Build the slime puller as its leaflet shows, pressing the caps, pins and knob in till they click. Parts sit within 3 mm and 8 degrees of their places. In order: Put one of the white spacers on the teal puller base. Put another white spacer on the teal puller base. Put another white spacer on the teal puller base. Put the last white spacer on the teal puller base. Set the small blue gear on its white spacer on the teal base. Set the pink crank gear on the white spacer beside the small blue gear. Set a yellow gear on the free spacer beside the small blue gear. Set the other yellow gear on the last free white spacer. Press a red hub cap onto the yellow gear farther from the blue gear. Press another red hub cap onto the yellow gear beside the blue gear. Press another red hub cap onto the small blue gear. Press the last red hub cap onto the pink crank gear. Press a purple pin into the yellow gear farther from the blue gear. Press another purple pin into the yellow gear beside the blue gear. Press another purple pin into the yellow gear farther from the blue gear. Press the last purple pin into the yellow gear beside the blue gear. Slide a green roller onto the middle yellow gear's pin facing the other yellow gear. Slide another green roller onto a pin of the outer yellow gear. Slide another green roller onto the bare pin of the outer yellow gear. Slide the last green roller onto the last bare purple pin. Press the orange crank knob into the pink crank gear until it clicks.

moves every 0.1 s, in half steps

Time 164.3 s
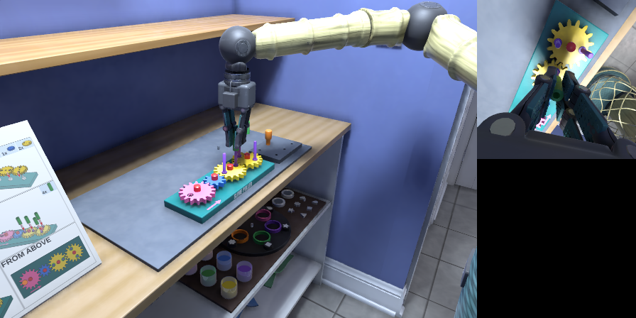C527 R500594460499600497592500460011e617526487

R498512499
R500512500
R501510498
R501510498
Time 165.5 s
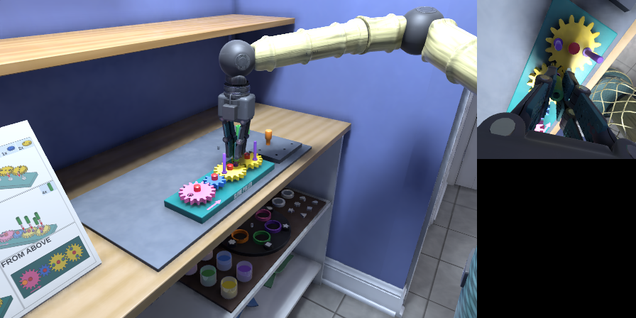C527 R500601459499600497592500460011e616529488

R498508499
R498510499
R500512500
R501510498
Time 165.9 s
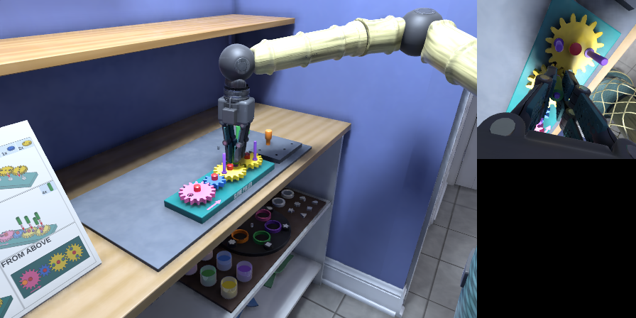C527 R499604459499600497592500460011e616530488

R501506498
R498504499
R498502499
hold
hold
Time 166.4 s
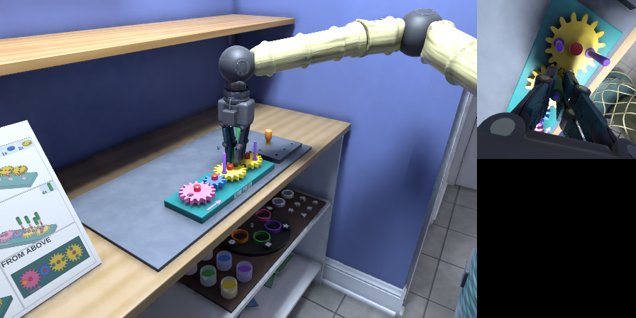C527 R499604459499600497592500460011e615530488

R501500498500500500520
hold
hold
hold
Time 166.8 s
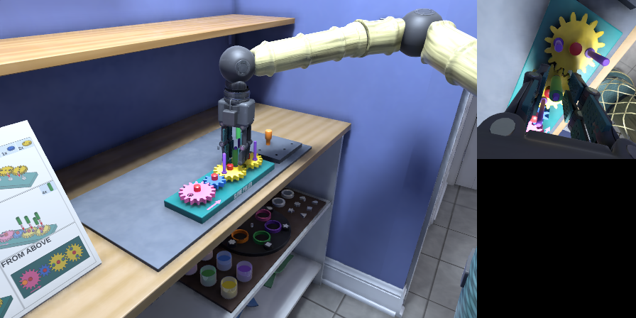C527 R499605459499600497592500460031e616530488

R500492500
R500476500
R503456507
R508440520e516484499
